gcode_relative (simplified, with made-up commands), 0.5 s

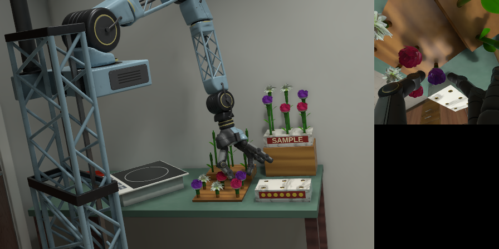R 538 -96 74, -3 -25 -97, 96 -26 4, 52, tips 0 -39 176, 30 125 157, 0 37 178, -30 125 157. Camera -715 -1321 666, 63 75 -21, 74 -66 -13

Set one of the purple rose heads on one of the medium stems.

G91 G1 X-0.3 Y-0.5 Z-0.8 A0.0 B0.0 C0.0 S28.3
M100 (thumb) 0.0 6.1 -0.4
M100 (index) 0.0 -3.4 1.8
M100 (middle) 0.0 -6.5 -0.8
M100 (ring) 0.0 -3.4 1.8
